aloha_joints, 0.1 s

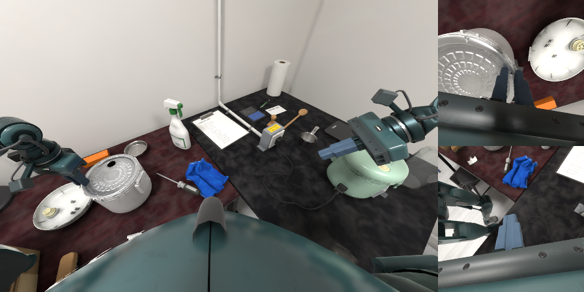R joints 85 97 -83 122 -49 67 -63, 336 -287 296, 11 70 -71, 99 -17 -1, 0. L joints 36 85 -45 112 -97 83 -161, 362 428 165, 0 1 -100, 12 99 1, 12. Torso joints 409. Base. Head -2 47. Camera 109 -3 586, 68 -3 -74, -4 -100 0
[0.622, 1.488, -0.780, 1.956, -1.701, 1.457, -2.811, 0.11, 1.476, 1.696, -1.454, 2.126, -0.861, 1.176, -1.107, 0.00, 0.409, 0.000, 0.000, 0.000, -0.044, 0.827]

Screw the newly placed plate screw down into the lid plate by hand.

[0.675, 1.495, -0.839, 1.959, -1.698, 1.444, -2.338, 0.11, 1.476, 1.696, -1.455, 2.126, -0.861, 1.176, -1.107, 0.03, 0.410, 0.000, 0.000, 0.000, -0.044, 0.827]
